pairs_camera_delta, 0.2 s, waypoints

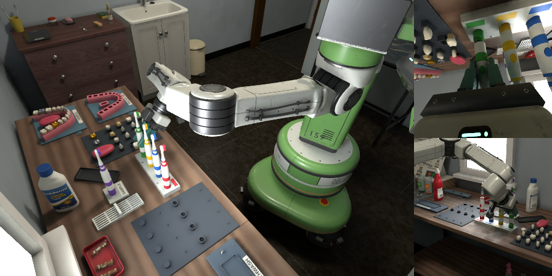R -227 8 888, -58 80 18, 58 56 -59, 24. Camera 711, 1 -73 -68

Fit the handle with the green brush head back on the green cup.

position x=+0 y=+8 z=+8 grip=-24
